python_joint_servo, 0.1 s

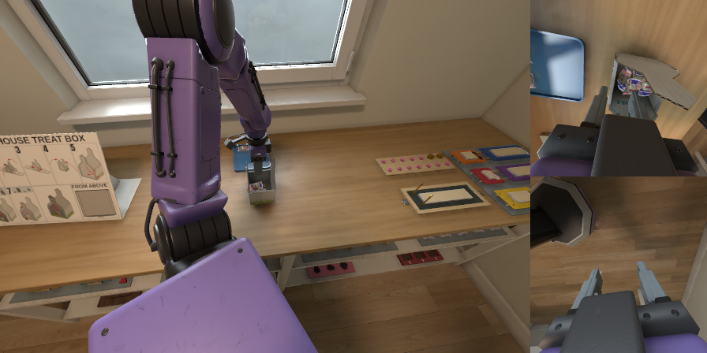R joints 126 76 71 126 -32 -121 21, 389 -287 218, 0 0 -100, 94 -34 0, 60. L joints 162 19 -40 120 7 -41 -55, 334 499 107, 0 0 -100, -42 -91 0, 37. Torso joints 668. Base. Head 58 49. Camera 91 64 622, 35 56 -75, 84 -54 0
right.servo_j([2.200, 1.321, 1.231, 2.200, -0.566, -2.111, 0.371])
right.gripper.move(0.060)
left.servo_j([2.833, 0.331, -0.705, 2.088, 0.116, -0.711, -0.956])
left.gripper.move(0.037)
torso.move(0.668)
base.move(0.000, 0.000, 0.000)
head.move(1.006, 0.852)

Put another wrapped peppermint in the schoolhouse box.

right.servo_j([2.200, 1.320, 1.231, 2.200, -0.566, -2.111, 0.371])
left.servo_j([2.719, 0.480, -0.695, 1.780, 0.136, -0.864, -0.955])
